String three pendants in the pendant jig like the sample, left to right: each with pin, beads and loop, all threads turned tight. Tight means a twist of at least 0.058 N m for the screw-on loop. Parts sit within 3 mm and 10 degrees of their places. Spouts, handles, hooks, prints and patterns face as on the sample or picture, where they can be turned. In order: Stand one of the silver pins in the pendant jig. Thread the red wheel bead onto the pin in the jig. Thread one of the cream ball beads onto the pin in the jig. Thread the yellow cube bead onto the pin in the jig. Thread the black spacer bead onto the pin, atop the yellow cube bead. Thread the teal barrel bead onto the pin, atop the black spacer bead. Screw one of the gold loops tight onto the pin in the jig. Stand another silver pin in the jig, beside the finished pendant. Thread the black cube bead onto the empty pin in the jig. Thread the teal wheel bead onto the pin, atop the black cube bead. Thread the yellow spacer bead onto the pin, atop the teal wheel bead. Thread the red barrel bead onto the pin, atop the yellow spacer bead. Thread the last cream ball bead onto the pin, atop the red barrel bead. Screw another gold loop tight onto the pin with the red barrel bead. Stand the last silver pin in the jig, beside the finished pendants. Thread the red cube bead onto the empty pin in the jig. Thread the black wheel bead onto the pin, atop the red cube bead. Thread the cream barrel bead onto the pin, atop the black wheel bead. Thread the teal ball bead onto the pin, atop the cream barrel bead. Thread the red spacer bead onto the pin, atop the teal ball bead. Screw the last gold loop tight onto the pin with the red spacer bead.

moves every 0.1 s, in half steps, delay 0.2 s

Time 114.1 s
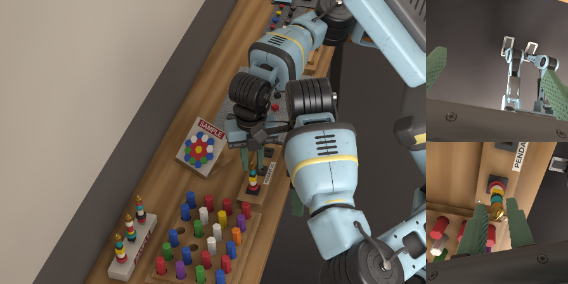C541 R507784550501600500597499525023e558723607 L530741485501600500529500596110e544717416

R500500500500394500500
R500500500500394500500
R500500500500396500500
R500500500498402499500e501500503
R502502501500438500500
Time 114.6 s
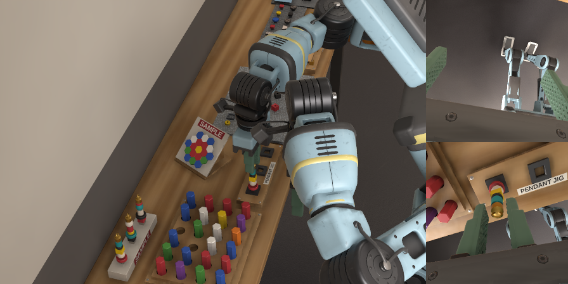C541 R507783550500600500531500595023e557726608 L530741485501600500529500596110e544717416

R500500500500478500500
hold
hold
R500500500500502500477
hold
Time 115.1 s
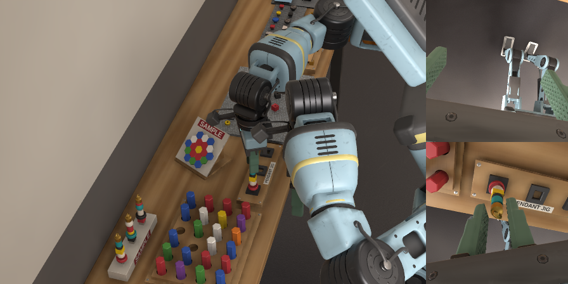C541 R507783550500600500484500599023e557726608 L530741485501600500529500596110e544717416

hold
hold
R500500500500506500500
R500500500500544500500
R500500500500584500500
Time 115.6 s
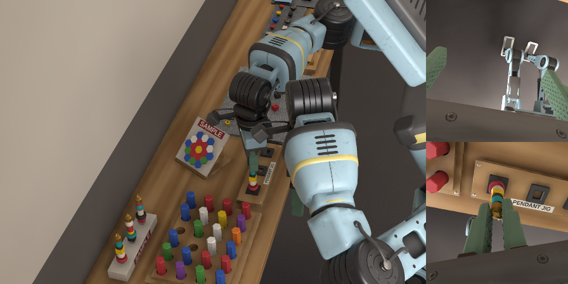C541 R507783550500600500485500599013e557726608 L530741485501600500529500596110e544717416

R500500500500602500500
R500500500502606501500
R500500500501604498500
R500500500501606498500
R500500500500606500500
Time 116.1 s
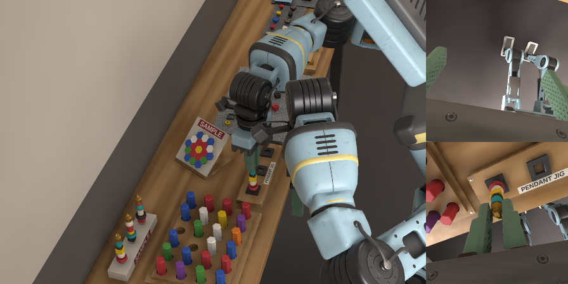C541 R507783550500600500555500584013e557725608 L530741485501600500529500596110e544717416

R500500500500606500500
R500500500500604500500e503482497
R500500500501606498500
R500500500501606498500
R500500500502604501500
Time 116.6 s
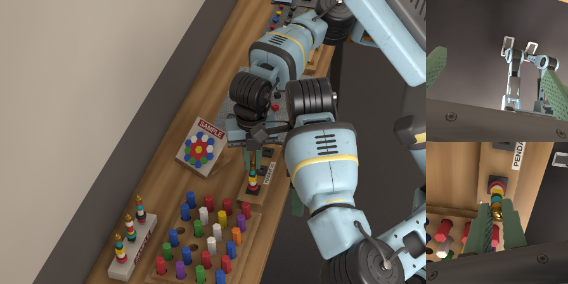C541 R507784550500600500600500498013e558722607 L530741485501600500529500596110e544717416

R500500500502606501500
R500500500500606500500
R500500500500606500500
R500500500500606500500e504480493
R500500500500606500500
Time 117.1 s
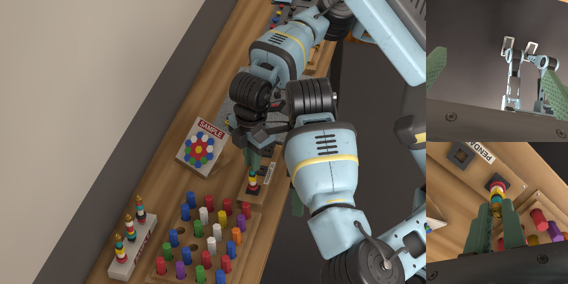C541 R507784550500600500552500414013e558719606 L530741485501600500529500596110e544717416

R500500500500606500500
R498500499500604500500
R498500499500606500500
R500500500500606500500
R500500500500606500500e506476487
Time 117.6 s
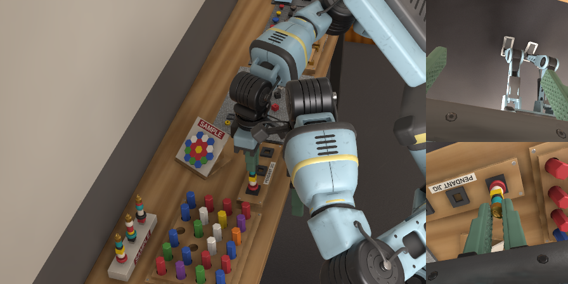C541 R507784550500600500455500410013e559714604 L530741485501600500529500596110e544717416

R498500499500606500500
R498500499500606500500
R498500499500606500500
R500500500502598501500
R500500500502562501500
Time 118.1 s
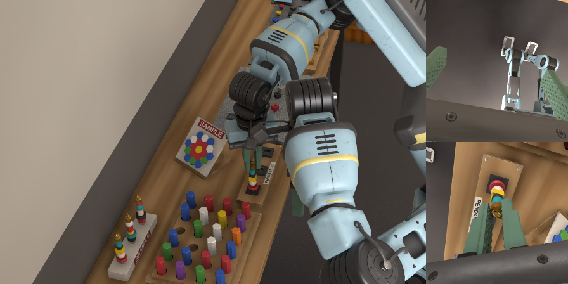C541 R507784550500600500400500490013e561709601 L530741485501600500529500596110e544717416

hold
hold
R498500499499500502500
hold
hold
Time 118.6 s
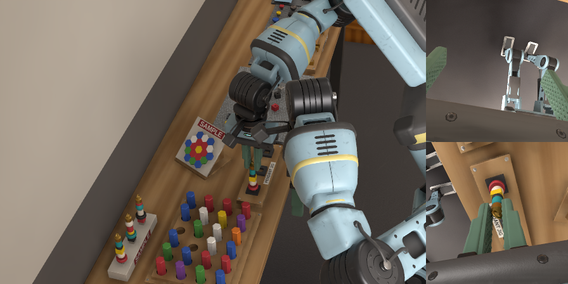C541 R507784550500600500407500537013e562706599 L530741485501600500529500596110e544717416

R500500500500500500510
hold
hold
hold
R499500502500492500500
R499500502500454500500
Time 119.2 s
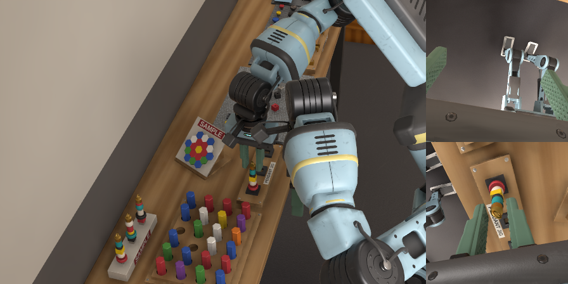C541 R507784550500600500407500537023e562706599 L530741485501600500529500596110e544717416

R500500500500416500500
R501500498500400500500
R500500500500396500500
R500502500498394499500
R500500500498394499500
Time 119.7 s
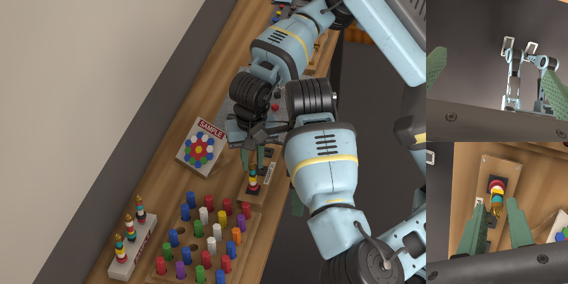C541 R507783550500600501403500475023e561709601 L530741485501600500529500596110e544717416

R500500500499394502500e496512507
R500500500499394502500
R501500498500394500500
R500500500500394500500
R500500500498396499500
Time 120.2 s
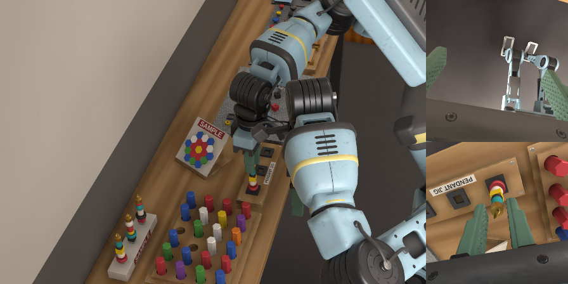C541 R507783550500600500470500404023e559714604 L530741485501600500529500596110e544717416

R500500500498396499500
R500502500499394502500
R500500500499394502500e499506504
R500500500500394500500
R498500499500394500500
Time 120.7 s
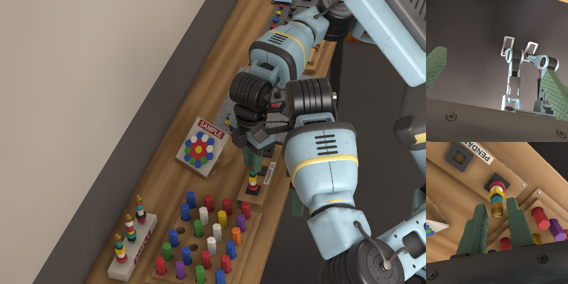C541 R507784550500600500565500424023e558719606 L530741485501600500529500596110e544717416

R500500500500394500500
R500500500500396500500
R500500500498394499500
R500500500498392499500
R500500500500396500500
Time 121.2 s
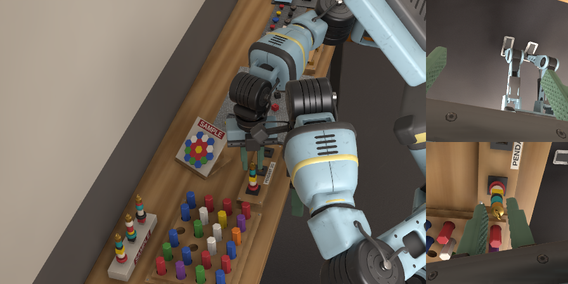C541 R507784550500600500599500514023e558722607 L530741485501600500529500596110e544717416

R500500500499394502500e499506504
R502500501499394502500
R500500500500394500500
R500500500500396500500
R500502500500402500500
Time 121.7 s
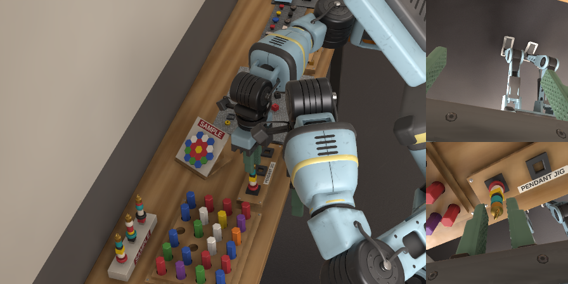C541 R507783550500600500541500591023e557725608 L530741485501600500529500596110e544717416

R500500500500440500500
R500500500500480500500
R500500500
hold
R500500500500500500477
